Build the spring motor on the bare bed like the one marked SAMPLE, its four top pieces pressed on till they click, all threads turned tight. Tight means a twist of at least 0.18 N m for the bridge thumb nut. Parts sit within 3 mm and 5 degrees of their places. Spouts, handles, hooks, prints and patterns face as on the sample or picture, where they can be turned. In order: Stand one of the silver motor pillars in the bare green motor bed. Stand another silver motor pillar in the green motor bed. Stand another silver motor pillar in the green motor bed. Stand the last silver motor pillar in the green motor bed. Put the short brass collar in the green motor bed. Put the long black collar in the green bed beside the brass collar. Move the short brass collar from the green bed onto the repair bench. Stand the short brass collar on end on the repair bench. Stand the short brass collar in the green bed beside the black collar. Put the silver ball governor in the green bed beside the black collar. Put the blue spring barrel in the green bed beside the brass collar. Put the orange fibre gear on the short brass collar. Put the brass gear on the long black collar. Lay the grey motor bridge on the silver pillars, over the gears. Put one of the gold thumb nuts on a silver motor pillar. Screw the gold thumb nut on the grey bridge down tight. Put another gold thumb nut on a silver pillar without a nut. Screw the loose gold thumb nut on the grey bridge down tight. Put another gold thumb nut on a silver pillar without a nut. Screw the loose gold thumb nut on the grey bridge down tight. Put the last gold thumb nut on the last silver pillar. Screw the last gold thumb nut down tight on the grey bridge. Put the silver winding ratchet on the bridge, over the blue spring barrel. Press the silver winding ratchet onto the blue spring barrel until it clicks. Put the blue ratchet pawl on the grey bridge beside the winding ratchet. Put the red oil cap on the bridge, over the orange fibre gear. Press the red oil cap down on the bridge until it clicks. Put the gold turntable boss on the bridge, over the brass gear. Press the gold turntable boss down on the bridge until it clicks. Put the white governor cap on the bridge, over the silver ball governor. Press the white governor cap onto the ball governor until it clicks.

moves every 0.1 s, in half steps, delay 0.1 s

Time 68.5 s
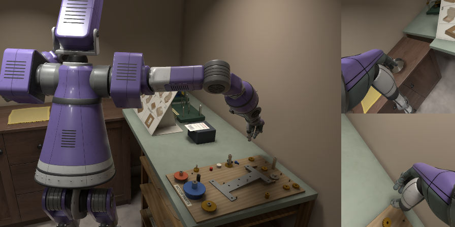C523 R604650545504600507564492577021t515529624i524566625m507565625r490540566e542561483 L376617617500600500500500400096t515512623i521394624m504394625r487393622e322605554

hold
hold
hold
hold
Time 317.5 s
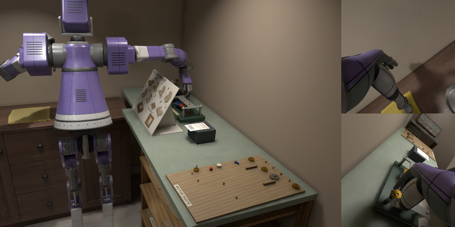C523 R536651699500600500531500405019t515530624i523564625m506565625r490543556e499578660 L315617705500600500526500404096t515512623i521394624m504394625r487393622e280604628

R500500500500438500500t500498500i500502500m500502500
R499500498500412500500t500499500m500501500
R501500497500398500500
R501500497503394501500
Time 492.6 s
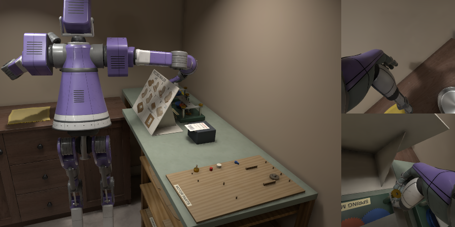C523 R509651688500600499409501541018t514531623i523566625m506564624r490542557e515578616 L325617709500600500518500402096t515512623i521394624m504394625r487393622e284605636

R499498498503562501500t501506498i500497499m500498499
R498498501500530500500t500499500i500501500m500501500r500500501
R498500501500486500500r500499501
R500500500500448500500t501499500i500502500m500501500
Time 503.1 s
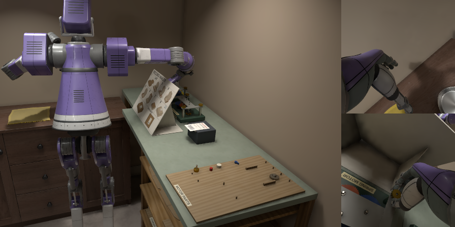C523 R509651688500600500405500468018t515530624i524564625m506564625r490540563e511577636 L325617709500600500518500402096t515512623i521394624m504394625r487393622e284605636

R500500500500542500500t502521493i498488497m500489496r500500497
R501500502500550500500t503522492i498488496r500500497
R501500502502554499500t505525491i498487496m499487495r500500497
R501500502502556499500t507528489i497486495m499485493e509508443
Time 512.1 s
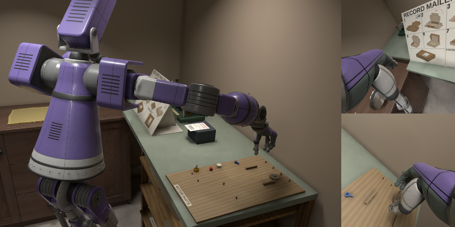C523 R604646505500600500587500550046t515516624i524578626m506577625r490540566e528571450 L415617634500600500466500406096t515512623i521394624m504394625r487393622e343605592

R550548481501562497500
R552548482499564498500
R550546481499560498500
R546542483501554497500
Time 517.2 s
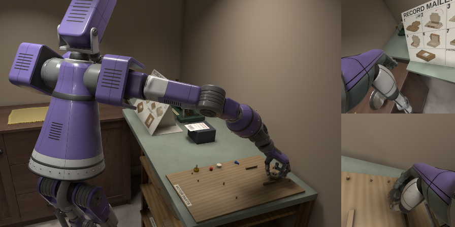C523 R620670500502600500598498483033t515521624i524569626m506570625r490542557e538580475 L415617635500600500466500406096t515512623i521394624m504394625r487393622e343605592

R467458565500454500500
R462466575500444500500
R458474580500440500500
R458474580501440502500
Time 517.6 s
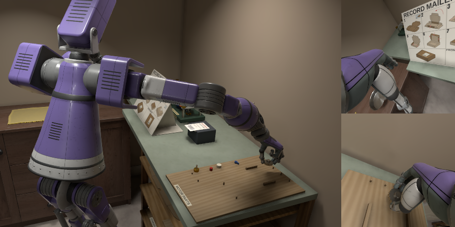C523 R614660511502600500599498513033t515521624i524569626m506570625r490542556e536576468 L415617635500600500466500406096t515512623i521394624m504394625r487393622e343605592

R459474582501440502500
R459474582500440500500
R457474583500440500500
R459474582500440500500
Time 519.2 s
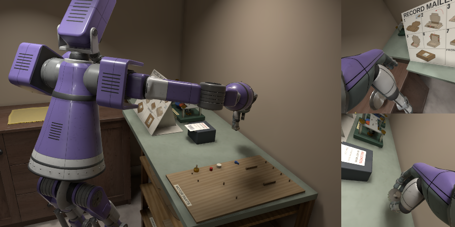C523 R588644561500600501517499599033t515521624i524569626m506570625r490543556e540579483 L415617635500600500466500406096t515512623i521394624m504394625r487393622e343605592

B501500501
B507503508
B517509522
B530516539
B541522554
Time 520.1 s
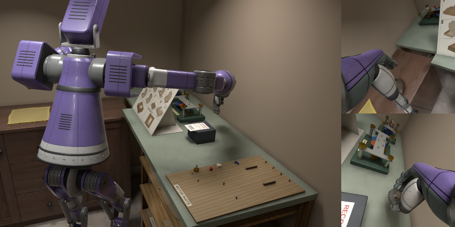C523 R568644619500600501497499600033t515521624i524569626m506570625r490543556e537579532 L385617656500600500486500401096t515512623i521394624m504394625r487393622e322605600

B551529568
B543524558
B534518544
B522511528
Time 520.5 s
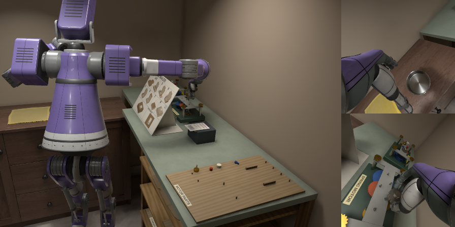C523 R537644671500600501478499597033t515521624i524569626m506570625r490543556e524579579 L350618672500600500505500400096t515512623i521394624m504394625r487393622e300605604

B509505512
hold
hold
R501498497
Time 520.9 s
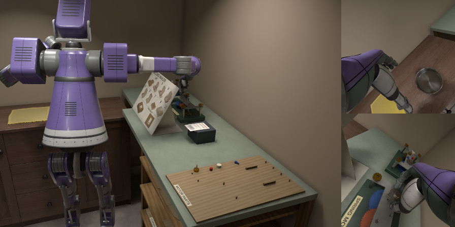C523 R528644683500600501473499596033t515521624i524569626m506570625r490543556e518579591 L340618675500600500510500401096t515512623i521394624m504394625r487393622e294605605

hold
hold
Rt502516497m500494499
hold
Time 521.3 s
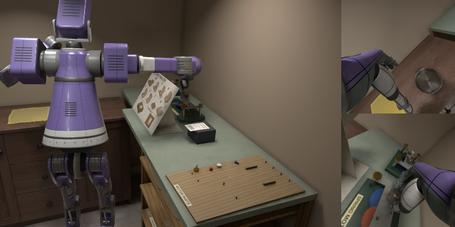C523 R528644683499600501473499596033t515521624i524569626m506570625r490543556e519579590 L341617674500600500510500401096t515512623i521394624m504394625r487393622e294605605

hold
hold
R494506501
R489514502
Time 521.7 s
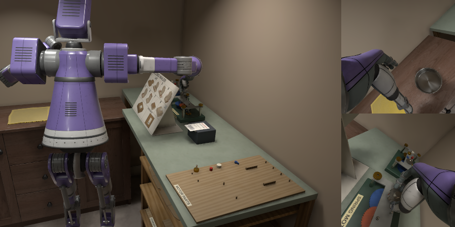C523 R528644682499600501473499596033t515521624i524569626m506570626r490543556e519579591 L341617674500600500510500401096t515512623i521394624m504394625r487393622e294605605

R489516502
R497510502
hold
hold
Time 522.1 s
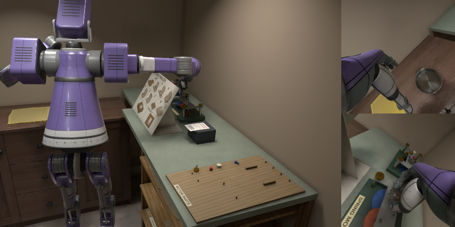C523 R526646683499600501473499596033t515521624i524569626m506570626r490543556e518579591 L341617674500600500510500401096t515512623i521394624m504394625r487393622e294605605

R500500500
hold
R500502500
R499504498502500499500
R499508498505500497500
R501510497
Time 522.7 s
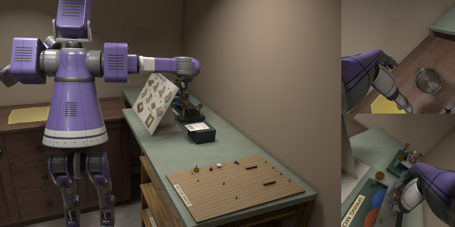C523 R526647683500600502473498596033t515521624i524569626m506570626r490543556e518579591 L341617674500600500510500401096t515512623i521394624m504394625r487393622e294605605

R499512498
R500512500
R500512500
R500512500
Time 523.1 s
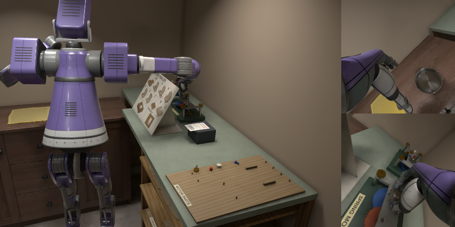C523 R527650683501600503473497596033t515521624i524569626m506570626r490543556e519580591 L341617674500600500510500401096t515512623i521394624m504394625r487393622e294605605

R500512500
R500508500
R500500500
hold
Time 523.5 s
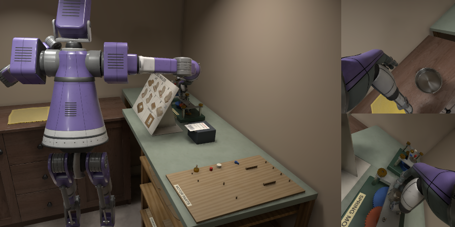C523 R527651683501600504473497596033t515521624i524569626m506570626r490543556e518580591 L341617674500600500510500401096t515512623i521394624m504394625r487393622e294605605

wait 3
R500500500
Rt502513497i499492498m500494498
Rt501505499i499497499m500498499
Rt500499500i500501500m500501500
Rt500499500
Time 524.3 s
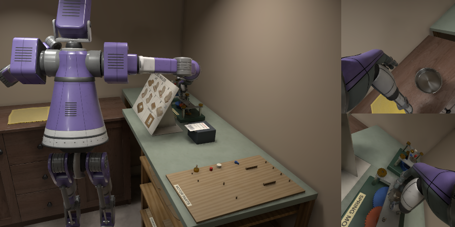C523 R527651683501600503473497596033t515521624i524570626m506570626r490543556e518580591 L341617674500600500510500401096t515512623i521394624m504394625r487393622e294605605

Rt500499500i500502500m500502500
Rt500498500i500502500m500502500
Rt500496500i500504500m500504500
hold
Rt500499500i500503500m500503500r500498504
Rt500501500r500499505
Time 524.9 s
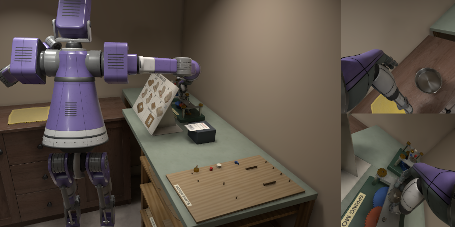C523 R526651683501600503473497596043t515516624i524574626m506575626r490543556e518580591 L341617674500600500510500401096t515512623i521394624m504394625r487393622e294605605

Rr500499505
R500496500r500499506
R499488498
R500484500501500502500r500499504
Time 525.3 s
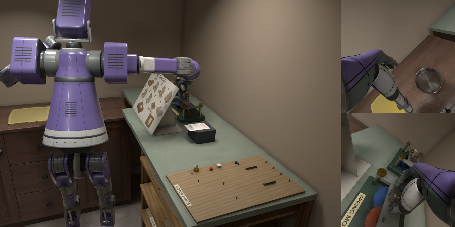C523 R527651683501600503473497596043t515517624i524576626m506576626r490541562e518580591 L341617674500600500510500401096t515512623i521394624m504394625r487393622e294605605

R500486500500500504500t500502500i500497500m500498500
R502492499500500504500t500507500i500492500m500492500
R502498496t500512500i500487500m500487500
R504500495t500512500i500494500m500492500
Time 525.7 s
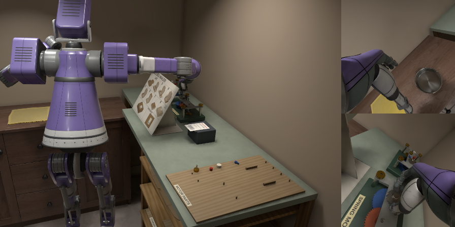C523 R526648683499600504473496596041t515518624i524574626m506575626r490540566e519580590 L341617674500600500510500401096t515512623i521394624m504394625r487393622e294605605

Rt500504500i499494499m500494499
Rt500503500
Rt500502499i499496499m500497499
Rt500501500i500499500m500499500
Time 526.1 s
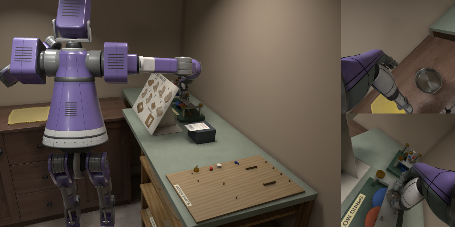C523 R527648682499600504473496596020t515529624i523564625m506564625r490540566e519580590 L341617674500600500510500401096t515512623i521394624m504394625r487393622e294605605

R500506500t500502499m500499500
R500512500t500507498i500498499m500497499r500500498
R498514501t500499500i500501500m501500500r499500500
R498516501t500504500i500498500m500498500r500500499
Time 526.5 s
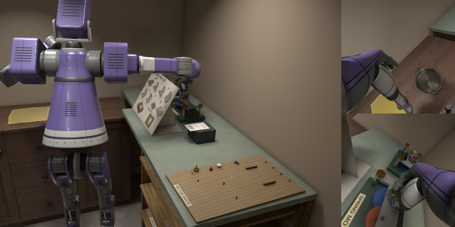C523 R527649682499600504473496596015t515532624i523562625m506562625r490540566e519580590 L341617674500600500510500401096t515512623i521394624m504394625r487393622e294605605

R500520500t501506499m500498500r500500498
R500526500t501508498i500497500m500498499r500500497
R500532500t501509497r500500497
R500536500t501508498r500500497
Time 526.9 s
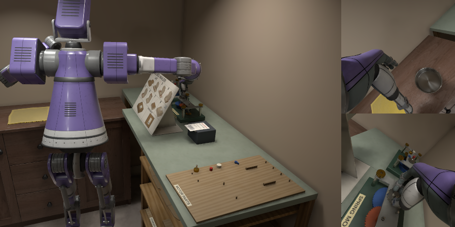C523 R527649682498600505473495596014t515531624i523561625m506560625r490540564e519580590 L341617674500600500510500401096t515512623i521394624m504394625r487393622e294605605

Ri499499500r500500497
Rt501510498i499498500m500499500
Ri499497499m500498499r500501497
Rt502511497
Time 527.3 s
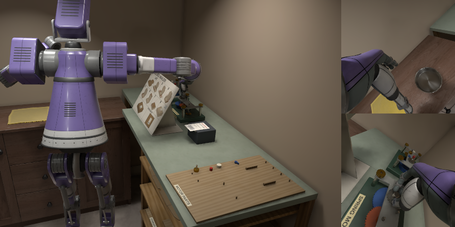C523 R527650682498600505474495596014t514531624i523560625m506560624r490540560e518580591 L340618673500600500510500401096t515512623i521394624m504394625r487393622e294605604

Rr500501498
R500522500t502513497m499498499r500501498
R498508501i499496499
R498494504496498498500t501508498i500499500m500501500r500500501
R497484507493498497500t501497500i500507501m500509501r500499505
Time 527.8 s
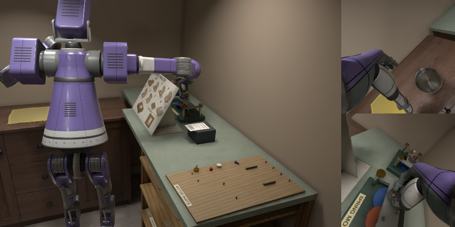C523 R527650682498600504473495596014t515531624i523561624m506559624r490542557e519580591 L340618674500600500510500401096t515512623i521394624m504394625r487393622e294605605

R497480507493500497500t500488501i501513501m501515502r500497507
Rt500485501i500514500m500514501r500498507
Ri500509500r500500505
Rt500495500
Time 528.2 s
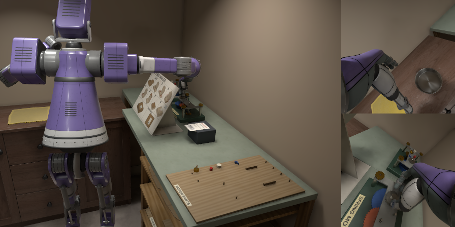C523 R526647683500600500473500596034t515523624i524572625m506572625r490539563e518580592 L341617674500600500510500401096t515512623i521394624m504394625r487393622e294605605

hold
hold
R500510500501500502500
R500520500503500501500
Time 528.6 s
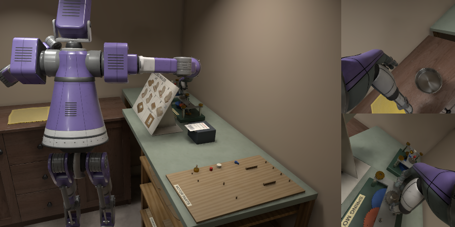C523 R527647683500600500473500596042t515518624i523576625m506575625r490540566e518580592 L341617674500600500510500401096t515512623i521394624m504394625r487393622e294605605

R499524498
R499520498503502501500
R500512500
R500506500500500500500
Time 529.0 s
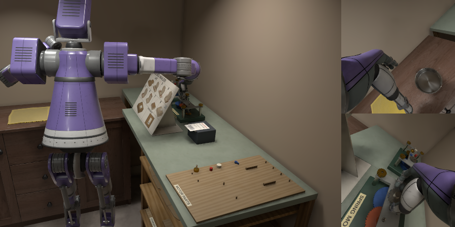C523 R526651683499600502473498596042t515518624i523576625m506575625r490540566e518581592 L341617674500600500510500401096t515512623i521394624m504394625r487393622e294605605

R500502500
Rt500504500i500498500m500498500
Rt500506500i500495500m500496500
Rt500506500
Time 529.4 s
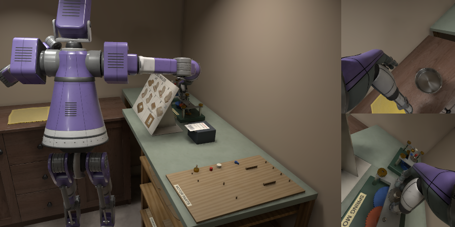C523 R527651683500600502473498596040t515520624i523575625m506575625r490540566e518581592 L341617674500600500510500401096t515512623i521394624m504394625r487393622e294605605

Rt500501500i500495500m500496500
Rt500499500i500498500m500496500
Rt500506499m500499500
Rt501513498i500497499m500497499r500500497
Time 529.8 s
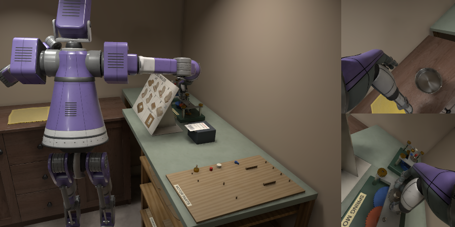C523 R527651683500600502473498596036t515520625i524571625m506571625r490540566e518581592 L341617674500600500510500401096t515512623i521394624m504394625r487393622e294605605

Rt501518496i499494499m500496498
Rt501516496m500495498r500500497
Ri499493498m500493498r500500497
R499498503
R499496503r500500497
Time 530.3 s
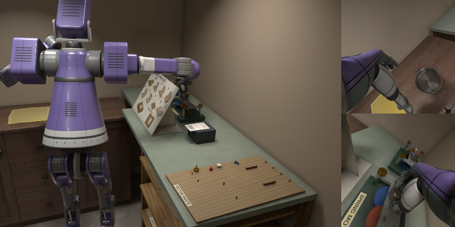C523 R527651683500600502473498596033t515523624i523571625m506571625r490541562e518581592 L341617674500600500510500401096t515512623i521394624m504394625r487393622e294605605

R498494501r500501497
hold
Rt501516497i499494499r500501497
hold
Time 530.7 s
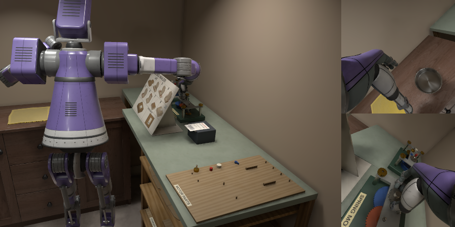C523 R527651683500600502473498596033t515522624i523571625m506571625r490541558e518581592 L341617674500600500510500401096t515512623i521394624m504394625r487393622e294605605

hold
R500500500r500501499
hold
hold
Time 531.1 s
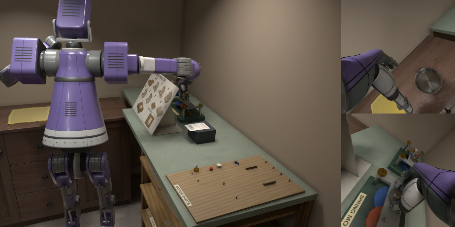C523 R527651683500600502473498596033t515522625i523571625m506571625r490542556e518581592 L341617674500600500510500401096t515512623i521394624m504394625r487393622e294605605

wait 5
Rt502515497i500494499m500494498
Rt501507499i500497500m500497499
Rt500499500i499500500m500501500
Ri499501500
Rt500499500i500502500m500502500
Rt500499500i500503500m500502500
Rt500497500i500504500m500503500
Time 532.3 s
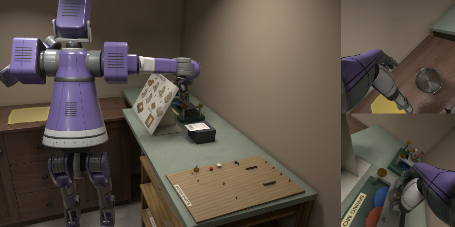C523 R526651683500600502473498596037t515520625i523573625m506573625r490543556e518581592 L341617674500600500510500401096t515512623i521394624m504394625r487393622e294605605

Ri500501500
Rt500497500r500499502
Rt500499500i501500500r500499505
Rr500498506
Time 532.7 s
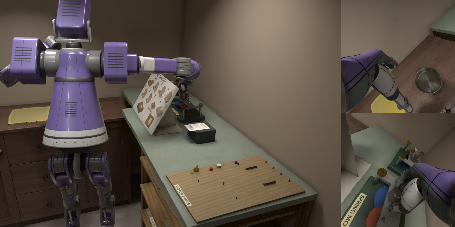C523 R526651683500600502473498596042t515517625i523575625m506575625r490542556e518581592 L341617674500600500510500401096t515512623i521394624m504394625r487393622e294605605

R502488496t500501500r500498506
R504466491t500502500i500499500r500499506
R512456469500486500500t500508500i500494500m500494500
R521466443500464500500t500512500i500489500m500489500
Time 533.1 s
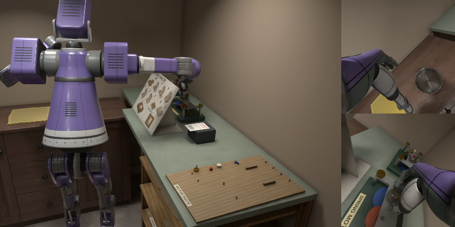C523 R527647681500600502472498596041t515518625i524575625m506575625r490540565e519580590 L341617674500600500510500401096t515512623i521394624m504394625r487393622e294605605

R531478420500448500500t500505499i500498500m500498500r500501500
R534484406500442500500t501509498i499496499m500496499r500500497
R535488401498440501500t500503500i500497500m500496500r500499500
R536488398498438501500t500503500i500497500m500497500r500499500
